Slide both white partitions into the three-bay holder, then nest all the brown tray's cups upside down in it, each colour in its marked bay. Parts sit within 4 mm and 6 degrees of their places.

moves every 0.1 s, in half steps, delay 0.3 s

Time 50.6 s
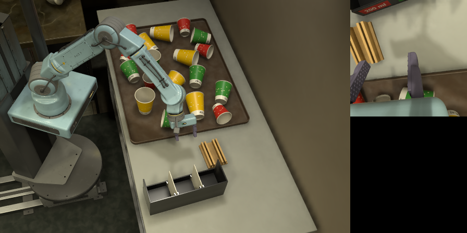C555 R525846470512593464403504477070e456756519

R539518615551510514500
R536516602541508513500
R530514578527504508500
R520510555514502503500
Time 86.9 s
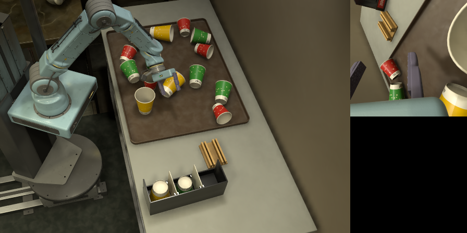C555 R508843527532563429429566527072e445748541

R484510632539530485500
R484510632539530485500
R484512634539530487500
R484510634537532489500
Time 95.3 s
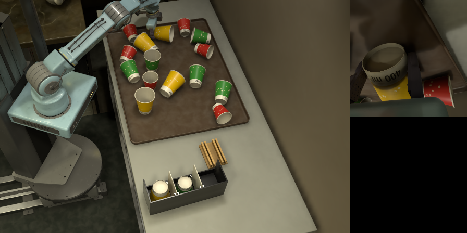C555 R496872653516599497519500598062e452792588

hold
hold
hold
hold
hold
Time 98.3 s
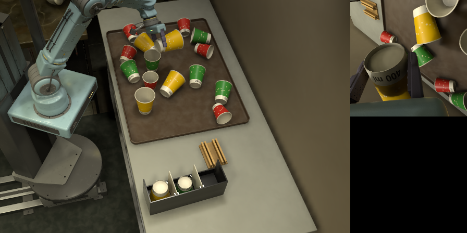C555 R499821562530573439445566551059e433740546

R504496367461480519500
R504496369461482521500
R506496369462482523500
R506494367462484523500
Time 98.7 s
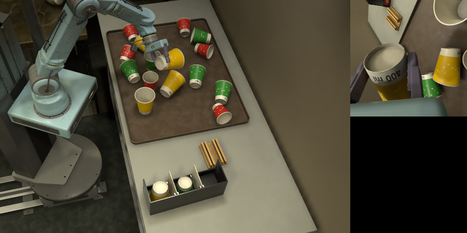C555 R500820534533558425429567521060e430737539

R504494369462486523500
R504496369462488525500
R504496369462490525500
R505494371464492525500
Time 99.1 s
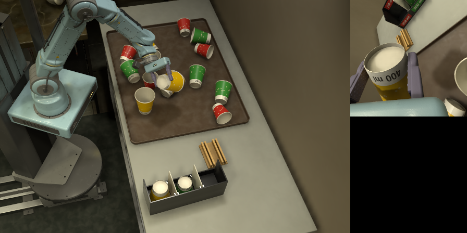C555 R501819505533541415417556494060e431737534

R505494371464494527500e534518465
R505496371462494527500
R505496371462496527500
R505496373466498525500
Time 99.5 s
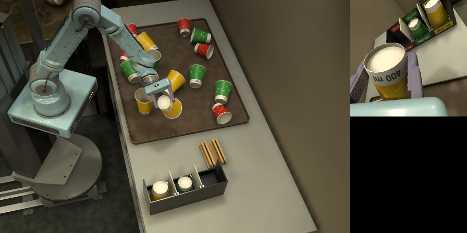C555 R502817476532523408409533476059e437740528

R505496373471500520500
R505498373479500516500
R505498383485500511500
R505498405492500505500
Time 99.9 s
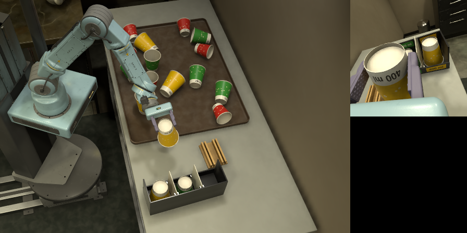C555 R502817448531505405405508470059e447747520

R505498427496500500500
R503498462
R501500488
hold
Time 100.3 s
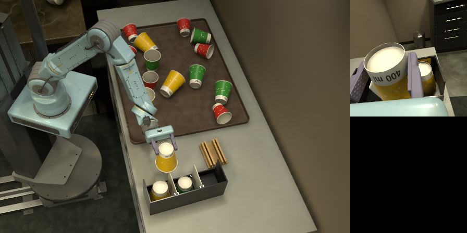C555 R503816427530499405405500470059e452752510

hold
hold
R498500498
R484502477500500502500
R472504450498500504500
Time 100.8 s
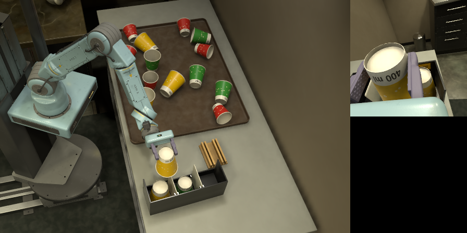C555 R503816425531499405405500469060e452752509

R475506430498500506500
R486512425498500506500e502518448
R496540446
R502570472
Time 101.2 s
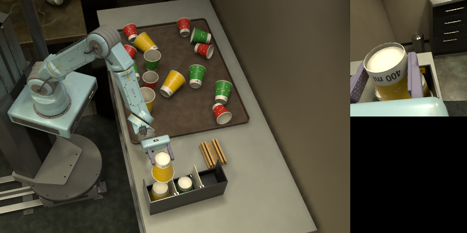C555 R499817416530499405405498470060e452753504

R506586494
R502588498
R500582498
R500572500
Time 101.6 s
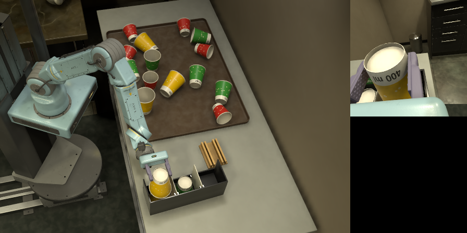C555 R499830408531499405405496469060e458763496

R498556502
R498538500
R500522500
hold
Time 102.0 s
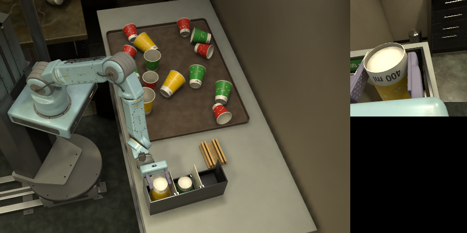C555 R499845408531499405405496469060e466775494

R502502500500500502497
R500500500
hold
hold
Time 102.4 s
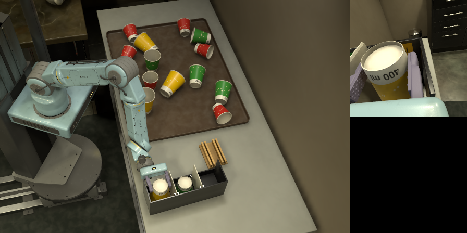C555 R499848408531499405405496469062e467778494

hold
R500500500500500500510
R500500500500500500503
R500496500
R498488500
R494468504
R493442517
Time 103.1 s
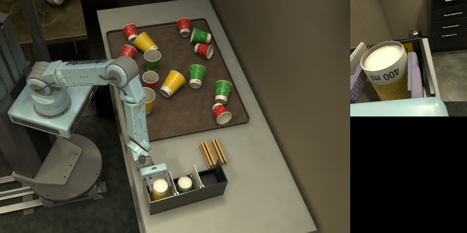C555 R499848408531499405405496469062e467777494

R499434542502500500500
R514450577504500500500
R526476604514500501507e474446556
R533498620528502502500e465444549
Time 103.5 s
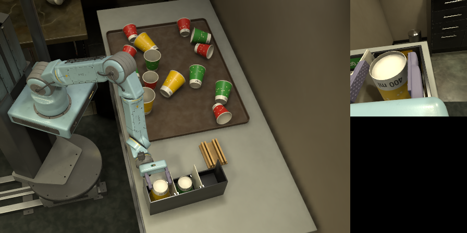C555 R497839410531499405405496470065e462768498

R533510622540504503500
R537518626550506504500
R540520627555508506500
R540520627557508506500
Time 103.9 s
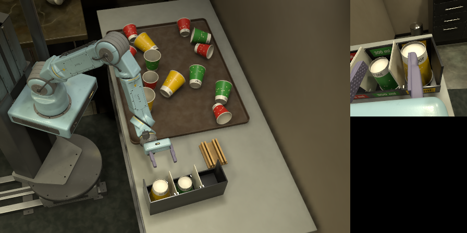C555 R503835433530514406405500470072e455756509

R538522628557510506500
R536520630557512508500
R536520630555512508500e499500488
R536520630555514508500
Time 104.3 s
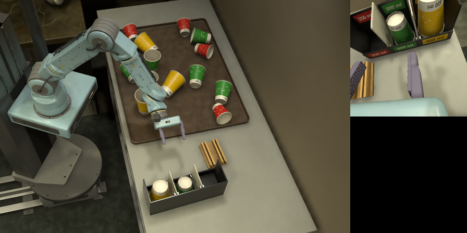C555 R512840461524551418403507476072e449749514

R536520630557516510500
R536520632555516512500
R534518632553516512500
R534518630553516514500
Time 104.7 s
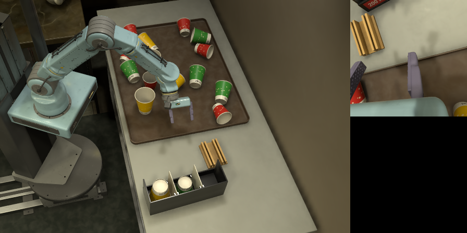C555 R520844490514581444401509488072e451751512

R536516632553518516500
R536516632553518516500
R534514630547516517500
R533514622539514515500e551572514
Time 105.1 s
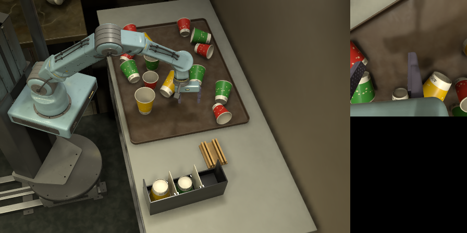C555 R528847519501598479400501501072e459760511

R530514608527510512500
R524512586515506507500
R516506555506504502500
R508504521
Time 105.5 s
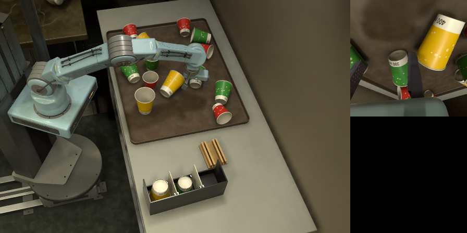C555 R535850547490599512401489510072e469774515

hold
hold
hold
hold
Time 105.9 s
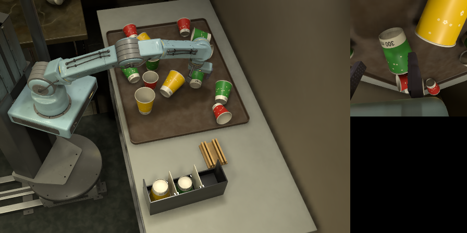C555 R538851557489598517402487512072e472778519

R499528518
R499558534
R497576534
R496574524
R497562514
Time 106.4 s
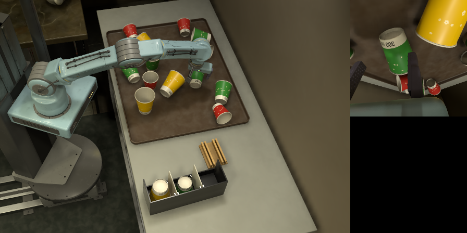C555 R538855559489598517402487512072e473781521

R501546508
R502520502
R502506502
hold
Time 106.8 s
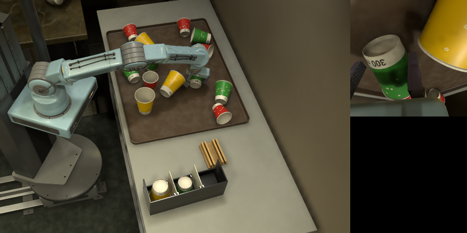C555 R538869564489598517402487512072e476788523

R500500500500500500492
hold
hold
hold
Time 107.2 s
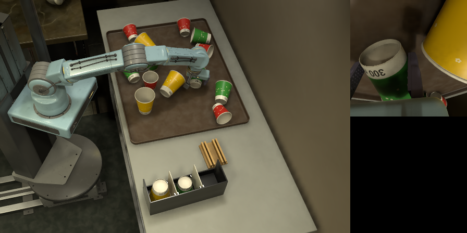C555 R538871564489598517402487512072e477789523

R500500500500500500497
hold
R500500500500500500497
hold
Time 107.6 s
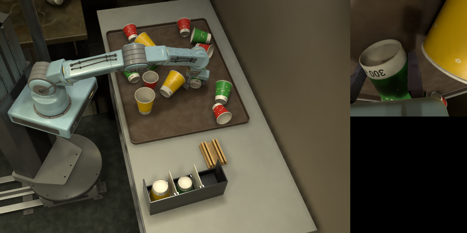C555 R538871564489598517402487512063e477789523

hold
hold
hold
hold
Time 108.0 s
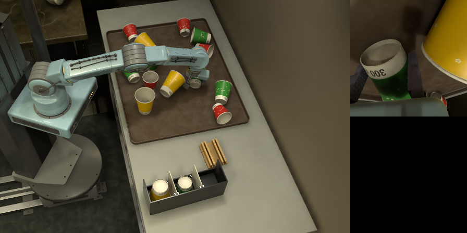C555 R538871564489598517402487512061e477789523

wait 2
R497466488
R496432470
R491420436492498497500
R487430405481494493500
R483444385467490488500
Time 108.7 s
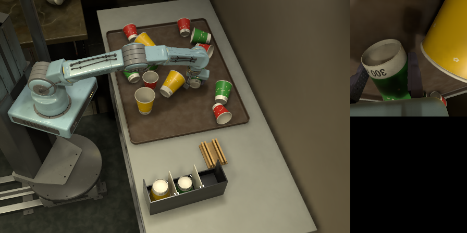C555 R538866562489598517402487512060e475784521

R482454371453488485500
R482464367447486484500e456436497
R482470367445484484500e460444501
R482472365443484486500
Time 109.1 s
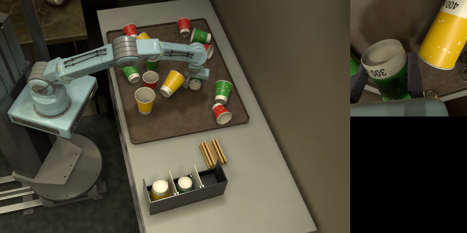C555 R535852541495600498400495508060e465768517

R482468367443484488500
R482468365441484488500
R482466367441486488500
R484466371441486490500
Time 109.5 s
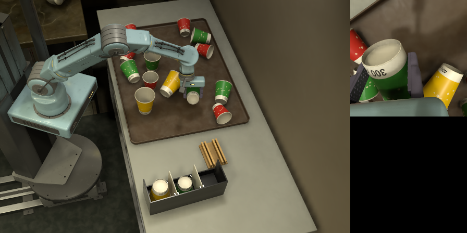C555 R531845512508591459400507497060e457757517

R482466367441488490500e493494511
R482466369441488490500e500502506
R482464371439490492500e510510505
R483462373439492492500
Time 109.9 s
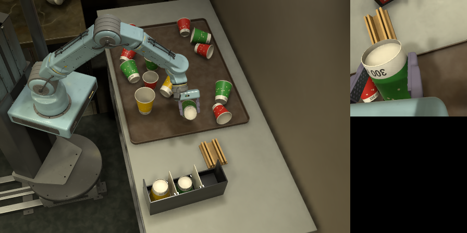C555 R526837483520564426402510483060e453753520

R483464375441492494500
R481466379450494496500
R481470385458496495500
R485476405474496496500
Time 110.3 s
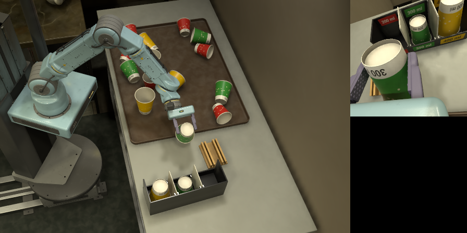C555 R522829455528526407404505473060e457756520

R489484433488498499500
R493490464
R499498488498500500500
hold
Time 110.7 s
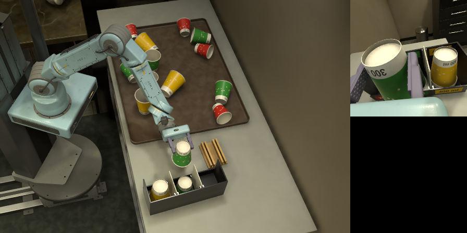C555 R518823433531501405405500469060e460761515

hold
R510502473
R520506446498500502500
R521518434
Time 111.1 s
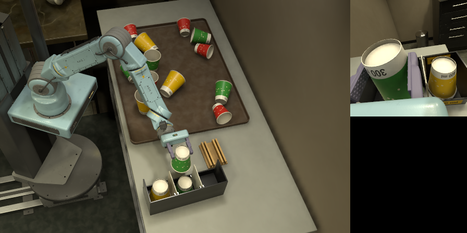C555 R518822430531500405405500469060e461761514

R520532442
R511556465e525548464
R505578488
R500586500
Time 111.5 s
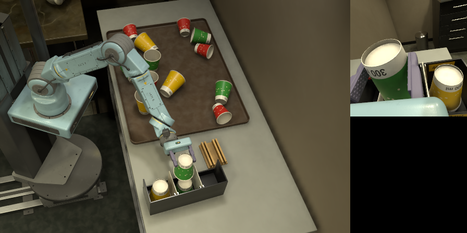C555 R521825419530499405405499470060e465768506

R500584502
R500578500
R500568500
R500552500
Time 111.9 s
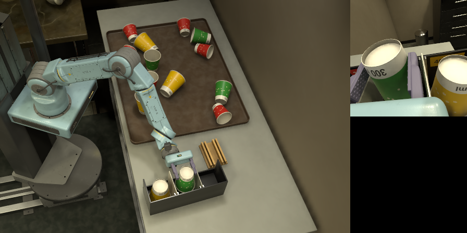C555 R522841416531499405405499469060e471781503

R500536500
R500520500500500502500
hold
hold
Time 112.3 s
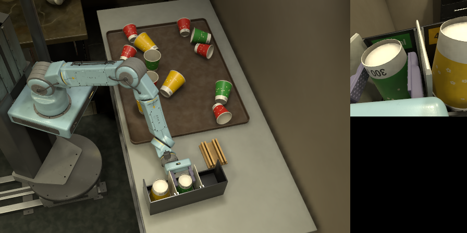C555 R523854416531499405405499469061e475790502

hold
R500500500500500500503
hold
R498496500
